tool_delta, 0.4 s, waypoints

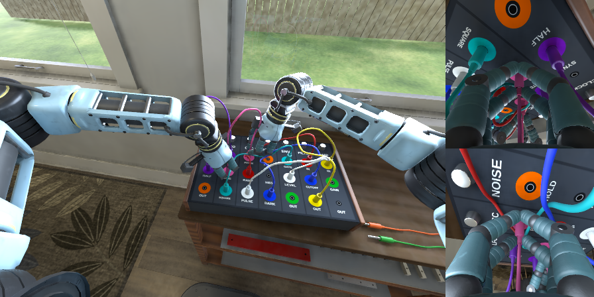R 105 437 385, -27 96 -1, 8 1 -100, 0, tips 19 -5 132, 19 7 132, -19 9 130, -19 -10 130. L 2 437 316, 23 96 16, -58 0 82, 0, tips 18 4 132, 19 -7 132, -19 -10 130, -19 9 130. Base. Camera 535, 0 74 67, 100 0 0

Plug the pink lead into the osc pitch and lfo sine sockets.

R503500507499501500501t500507497i500489495m500493497r500508497 L503500506501502500500t500493496i500511495m500508497r500491497 B500500500
